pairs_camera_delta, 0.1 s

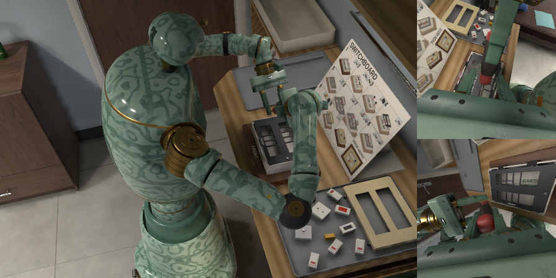R 234 -94 1395, -14 -1 99, 29 96 5, 28. L 225 -99 1445, 29 95 11, -95 30 -13, 44. Base. Camera 1242, -11 -67 -74

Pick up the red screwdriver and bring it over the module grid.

R: position x=+0 y=+0 z=+0 rotation rx=+0.0 ry=-0.1 rz=+0.0 grip=-10 | L: position x=-6 y=-23 z=+0 rotation rx=+0.0 ry=+0.0 rz=-0.1 | base forward=+0 left=+0 turn_left=+0.0
